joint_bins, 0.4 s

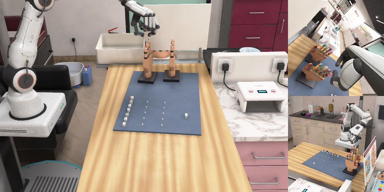R joints -47 20 78 -70 85 41, 599 357 259, 6 -23 -97, 98 -19 11, 6, tips 25 47 155, 25 86 157, 9 62 105, -14 57 94, -30 56 85. Torso joints 434. Base. Camera 724 -1218 823, -8 86 -50, 100 8 -2

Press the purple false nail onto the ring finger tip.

126 135 130 122 134 143 11 128 128 128 128 128 128 128 128 128 128 128 128 128 128 128 128 128 128 128
